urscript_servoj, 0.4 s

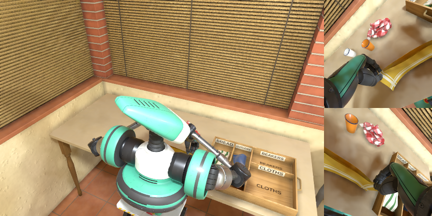R joints 55 29 -59 124 38 -108 71, 394 -31 946, -21 1 -98, 98 -1 -21, 0, tips 14 38 124, 21 51 126, 4 51 125, -13 47 121, -28 49 109. L joints 26 50 -23 134 44 -100 47, 393 199 945, -21 -1 -98, -98 0 21, 0, tips 16 -41 124, 21 -59 125, 4 -53 125, -13 -52 122, -27 -54 109. Torso joints 274. Base. Camera -594 -336 1915, 76 37 -54, 43 -90 -1
servoj([0.9648, 0.5101, -1.0349, 2.1670, 0.6651, -1.8808, 1.2393]) # right
rq_move(255) # right
set_thumb([0.014, 0.038, 0.124]) # right
set_index([0.021, 0.051, 0.126]) # right
set_middle([0.004, 0.051, 0.125]) # right
set_ring([-0.013, 0.047, 0.121]) # right
set_little([-0.028, 0.049, 0.109]) # right
servoj([0.4594, 0.8805, -0.4024, 2.3459, 0.7672, -1.7527, 0.8231]) # left
rq_move(255) # left
set_thumb([0.016, -0.041, 0.124]) # left
set_index([0.021, -0.059, 0.125]) # left
set_middle([0.004, -0.053, 0.125]) # left
set_ring([-0.013, -0.052, 0.122]) # left
set_little([-0.027, -0.054, 0.109]) # left
set_torso([0.274])
set_base([0.000, 0.000, 0.0000])

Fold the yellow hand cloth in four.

servoj([0.9704, 0.4930, -1.0331, 2.0629, 0.6681, -1.8201, 1.1847]) # right
set_thumb([0.015, 0.045, 0.122]) # right
set_index([0.020, 0.046, 0.124]) # right
set_middle([0.004, 0.050, 0.125]) # right
set_little([-0.028, 0.050, 0.109]) # right
servoj([0.5143, 0.8360, -0.4499, 2.2335, 0.7485, -1.7336, 0.7727]) # left
set_thumb([0.016, -0.046, 0.122]) # left
set_index([0.021, -0.058, 0.125]) # left
set_middle([0.004, -0.051, 0.125]) # left
set_base([0.000, 0.000, 0.0005])
